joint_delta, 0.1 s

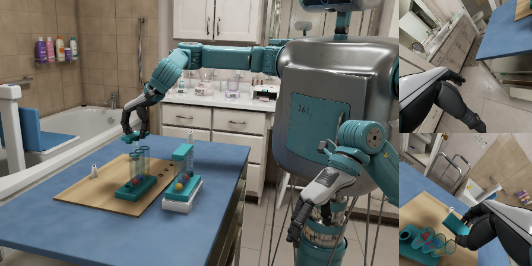R joints 101 49 -99 98 56 -97 112, 556 -349 957, 0 0 -100, 44 -90 0, 28, tips 15 26 124, 24 69 125, 6 69 125. L joints 12 16 -11 137 7 -101 20, 419 215 878, 0 0 -100, -100 0 0, 96, tips 15 12 123, 21 -106 124, 4 -106 125. Torso joints 283. Base. Camera 970 559 1267, -56 -77 -29, -81 58 4

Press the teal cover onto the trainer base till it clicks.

R514472484516501525478485t503528490i498486496m499485495 L501500500500500499500500 B500500500
